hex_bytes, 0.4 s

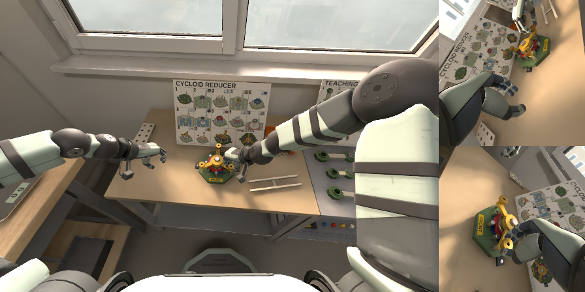R 48 567 341, 0 100 0, -70 0 71, 17, tips 12 25 104, 20 54 105, 5 54 105, -9 36 47. L -232 524 331, 0 100 0, -71 0 -71, 29, tips 13 -19 104, 20 -60 105, 5 -60 106, -8 -34 55. Base. Head 0 52. Camera 646, 0 79 62, 100 0 0

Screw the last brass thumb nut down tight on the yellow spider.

800800800800800800C837A067E8B482B8C084880B8CC852800800800800800800800800800A49800800800800800800800800800800800800800800800800800
